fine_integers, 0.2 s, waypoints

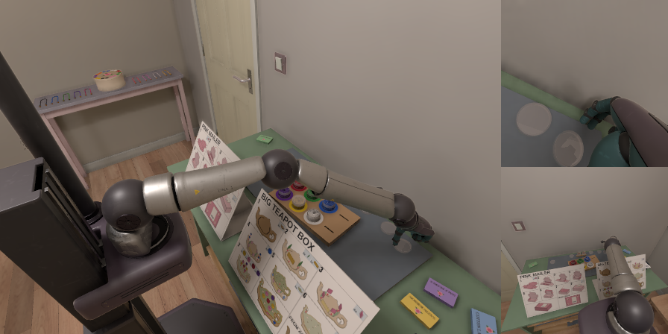R 781 -278 54, 0 0 -100, 98 -19 0, 64, tips 15 7 125, 24 86 125, 6 86 125, -10 40 66, -21 39 59. Base. Camera 113 -509 816, 36 70 -62, 86 -50 -7
78090,-27824,5396,-24277,-19931,18,6403,1518,713,12454,2398,8617,12518,624,8616,12518,-986,4036,6573,-2145,3876,5943,0,0,0

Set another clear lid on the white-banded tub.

78115,-27851,5376,-24284,-19943,17,6448,1544,731,12450,2395,8582,12519,617,8593,12523,-989,4040,6563,-2077,3891,5857,-7,3,-1
